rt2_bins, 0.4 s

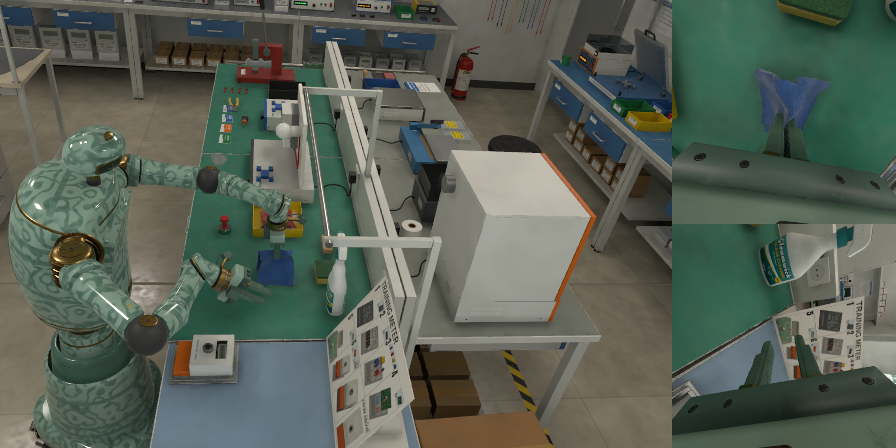R 576 -200 970, 87 0 -50, 50 -2 87, 30. L 629 89 889, 3 1 -100, -2 -100 -1, 4. Base. Camera 533 -1404 2107, 15 80 -58, 99 -12 9

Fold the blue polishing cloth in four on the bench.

0 128 128 128 128 128 128 185 128 128 145 128 128 130 255 128 128 128
